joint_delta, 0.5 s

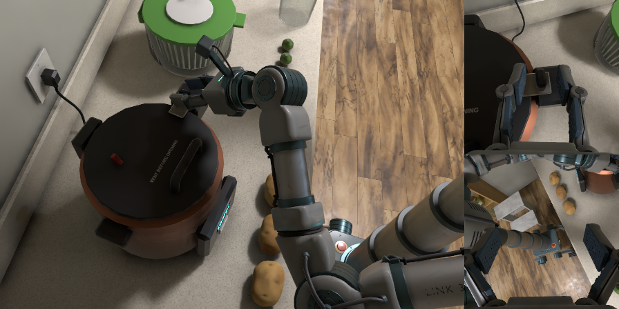R joints 107 53 -61 96 -41 90 -4, 389 -160 584, -7 75 -66, 91 -22 -35, 96. L joints 54 24 -51 104 -158 76 44, 632 61 261, 79 -19 -58, -23 -97 1, 38. Torso joints 521. Camera 443 510 849, 9 -51 -86, -95 -30 7

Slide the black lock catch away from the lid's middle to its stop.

L494503502501499490501500
